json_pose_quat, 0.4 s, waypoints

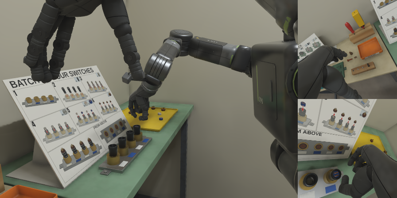R 476 -142 79, 0 0 -100, 65 -76 0, 14, tips 18 26 107, 17 67 108, 6 43 74, -10 39 64, -21 40 59. L 439 371 310, 0 0 -100, -100 0 0, 96, tips 15 12 123, 21 -106 124, 4 -106 125, -13 -107 122, -28 -104 102. Base. Camera 325 672 343, 13 -97 -22, -99 -13 -2
{"right": {"position": [0.476, -0.142, 0.079], "rotation": [0.001, 0.937, 0.348, -0.001], "gripper": 0.014, "thumb": [0.018, 0.026, 0.107], "index": [0.017, 0.067, 0.108], "middle": [0.006, 0.043, 0.074], "ring": [-0.010, 0.039, 0.064], "little": [-0.021, 0.040, 0.059]}, "left": {"position": [0.439, 0.371, 0.310], "rotation": [0.002, 0.707, -0.707, 0.000], "gripper": 0.096, "thumb": [0.015, 0.012, 0.123], "index": [0.021, -0.106, 0.124], "middle": [0.004, -0.106, 0.125], "ring": [-0.013, -0.107, 0.122], "little": [-0.028, -0.104, 0.102]}, "base": [0.000, 0.000, 0.000]}

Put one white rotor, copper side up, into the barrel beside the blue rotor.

{"right": {"position": [0.454, -0.296, 0.095], "rotation": [0.000, 0.868, 0.496, 0.000], "middle": [0.006, 0.044, 0.073], "ring": [-0.010, 0.040, 0.066], "little": [-0.021, 0.039, 0.059]}, "left": {"position": [0.439, 0.370, 0.311], "rotation": [0.001, 0.707, -0.707, 0.000]}, "base": [0.000, 0.000, 0.001]}
